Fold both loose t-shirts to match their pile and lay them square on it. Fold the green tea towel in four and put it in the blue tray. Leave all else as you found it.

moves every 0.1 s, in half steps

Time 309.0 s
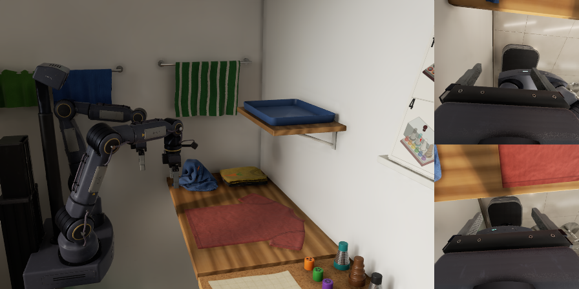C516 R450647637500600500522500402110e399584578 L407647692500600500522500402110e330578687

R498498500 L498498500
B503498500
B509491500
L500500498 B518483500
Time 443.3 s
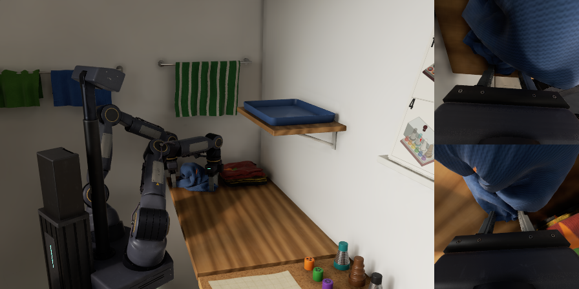C516 R490679699500600500534500594050e432618647 L440679713506600501522500402049e376584678

L498502498
R500504498500500500504 L498502500502500502503
hold
R500502498502500500495 L498502500500500502495
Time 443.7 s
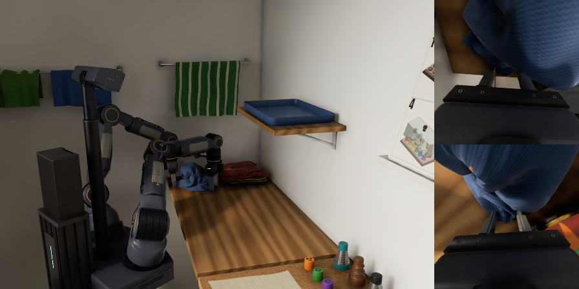C516 R490679699500600499534501594043e432618647 L440679713506600501522500402049e377584678

hold
hold
L498502498502500500500
hold
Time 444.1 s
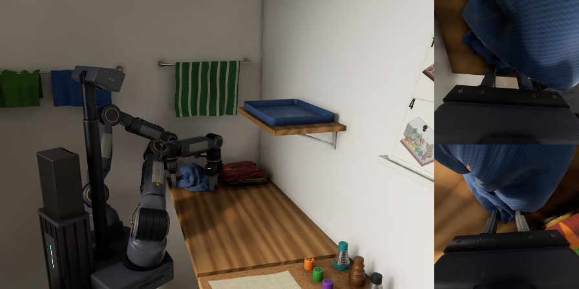C516 R490679699500600500534500594037e432618647 L440679713506600501522500402044e377584678

hold
R500502500500500498494 L498504498502500502492
L498502498
L498502500500500502503
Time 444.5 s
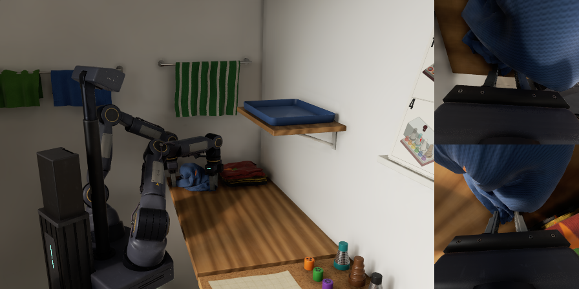C516 R490679699500600500534500594031e431618647 L440679713505600501522500402036e377584678

R500504498
R500504498502500500495 L498504500502500500494
R500502500 L498502500502500500500
R500502500 L498502498500500500490
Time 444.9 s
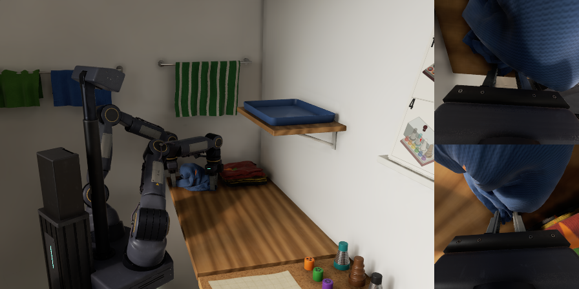C516 R490679699500600500534500594026e431618647 L440679713506600501522500402039e377584678

L498502498500500502490
L498502498
L498504498502500500503
R500502498500500500494 L498504498502500500495
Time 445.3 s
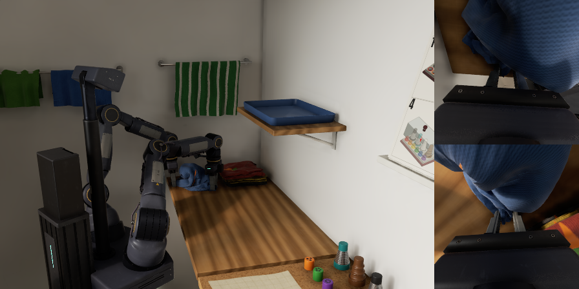C516 R490679699500600500534500594026e431618647 L440679713506600501522500402032e376584678

L498502498
R500504498 L498502498500500502490
L498502498500500500490
R500502498 L498502498500500500490
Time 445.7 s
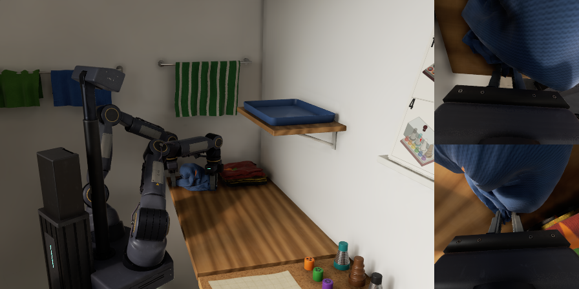C516 R490679699500600500534500594021e432618647 L440679713505600501522500402022e377584678

L500502498500500500503
R500502500500500500494 L500502498500500502496
hold
R500504498
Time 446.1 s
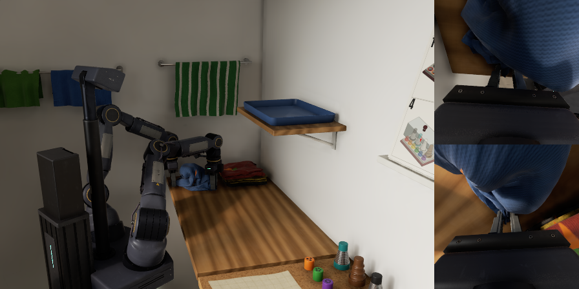C516 R490679699500600499534501594015e432618647 L440679713505600501522500402025e377584678

hold
R500502498
hold
R500502498502500500495 L500504498500500498492
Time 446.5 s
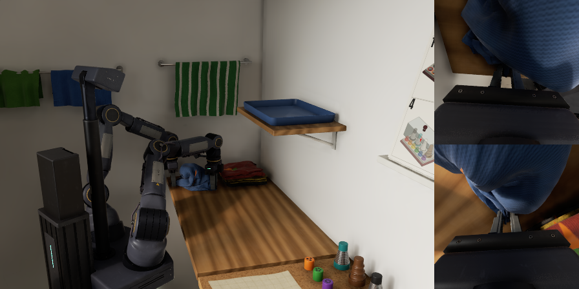C516 R490679699500600499534500594015e432618647 L440679713505600501522500402013e377584678

hold
L498502498
R500504498
hold
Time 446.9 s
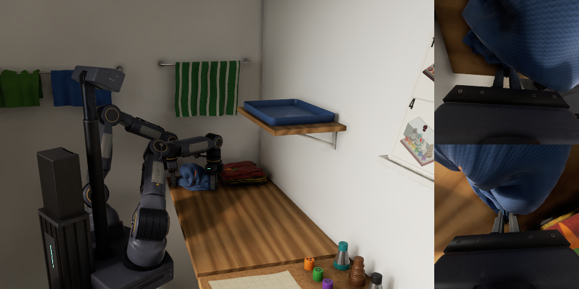C516 R490679699500600500534500594010e432618647 L440679713505600501522500402011e377584678

R500502498
R500502498500500500497 L498502498500500500497
L498502498500500500497
hold
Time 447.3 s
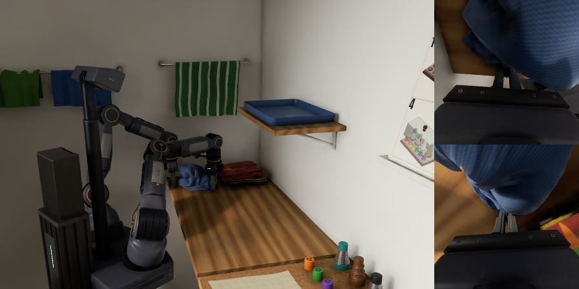C516 R490679699500600500534500594006e432618647 L440679713506600501522500402011e377584678

hold
hold
R500504498500500500490
hold
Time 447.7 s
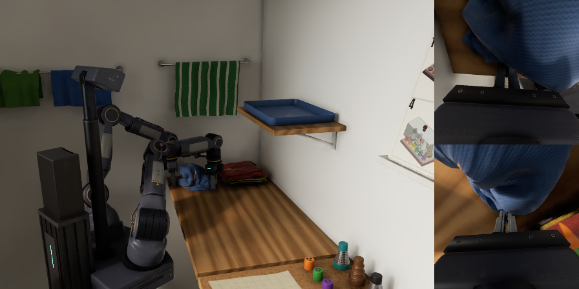C516 R490679699500600500534500594005e432618647 L440679713506600501522500402007e376584678

R500502498
hold
hold
hold
hold
R500504498
hold
R500502498
hold
hold
hold
R500504498
hold
R500502498
hold
hold
hold
R500504498
hold
R500502498
hold
hold
hold
hold
R500504498
hold
R500502498
hold
hold
hold
hold
R500504498
hold
R500502498
hold
hold
hold
hold
R500504498
hold
R500502498
hold
hold
hold
hold
R500504498
hold
R500502498
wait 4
R500504498
hold
hold
L500504496500500502497
Re491514507
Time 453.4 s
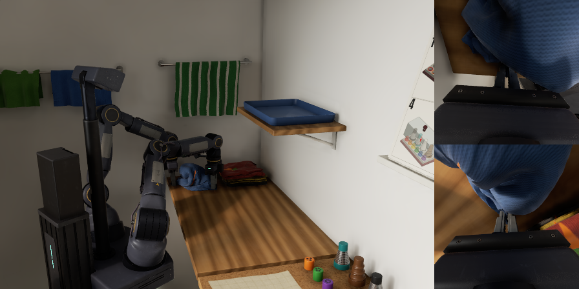C516 R490679699500600500534500594005e432618647 L440679713505600501522500402006e377584678

Re488526515
R498500498 L500500496
R497486494502502500500 L498488496500504498500
R495470489502504500500 L501472494502506498500
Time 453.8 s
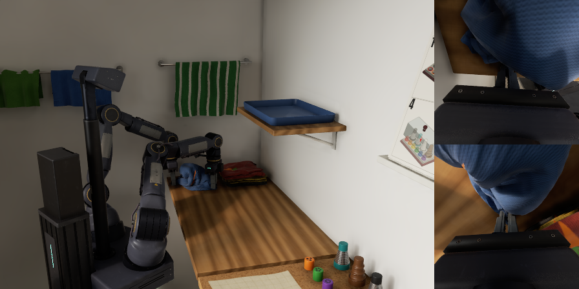C516 R490677699500600500535500594005e430621649 L440678713505600501520500402004e376584678

R492450483500506498500 L501454490502510496497
R492442477500506498500 L501446486502514496500
R491440469504508496500 L500444484503516494500
R492442461507510493500e465460468 L502444482505518492500
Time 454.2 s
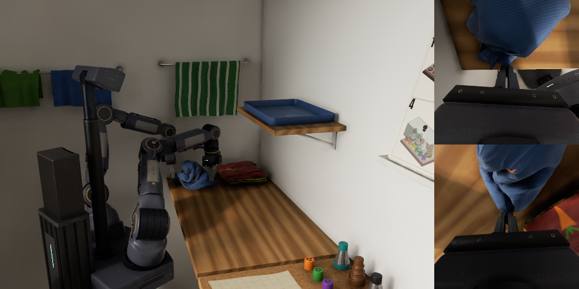C516 R488665694502600502540497591005e426615645 L441666710509600502510501401004e370582675

R490446455507510491500 L502444478505518492500
R491448451507508491500 L502446476505518492500
R493450445507508491500 L502450476505520492500
R494452441509510491500 L503448474505520492500
